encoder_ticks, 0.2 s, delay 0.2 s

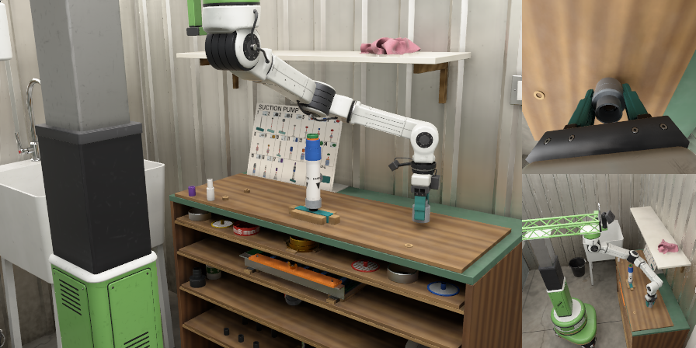R joints -6 64 96 65 -68 -74 9, 776 -298 58, 0 0 -100, 95 30 0, 48. Torso joints 551. Base. Camera -676 -1023 607, 70 66 -26, 68 -74 -3
1983,2773,3137,2787,1277,1203,2147,48,551,0,0,2048

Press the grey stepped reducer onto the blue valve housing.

1866,2825,3171,3041,1269,1128,2012,39,552,0,0,2048
